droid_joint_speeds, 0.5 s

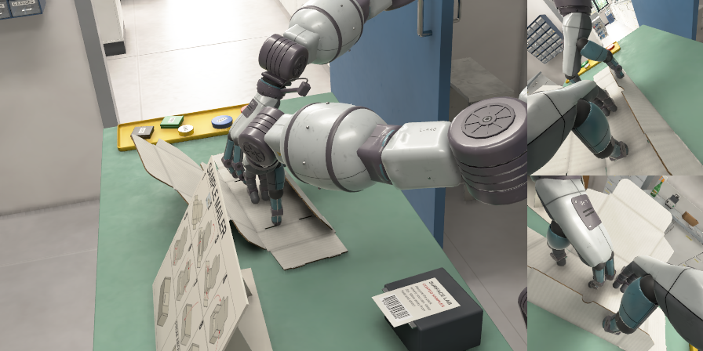R joints 56 56 -63 100 51 -62 38, 671 -302 910, -16 -1 -99, 98 11 -16, 68, tips 22 14 153, 30 102 155, 6 103 155. L joints 75 12 -89 69 92 -47 -36, 686 -189 883, 0 0 -100, -10 100 0, 74, tips 21 -11 153, 30 -106 154, 6 -105 154. Torso joints 565. Base. Camera 901 1039 1675, -15 -85 -50, -97 22 -9

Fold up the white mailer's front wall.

[-0.14, 0.16, 0.06, 0.27, -0.29, 0.19, 0.24, 0.48, 0.000, 0.000, 0.000, 0.000, 0.000, 0.000, 0.000, 0.000, 0.000, 0.00, 0.00, 0.00, 0.00, 0.00, 0.00, 0.00, 0.37, 0.000, 0.000, -0.002, 0.000, 0.000, 0.000, 0.000, 0.000, 0.000, 0.000, 0.000, 0.000, 0.000]
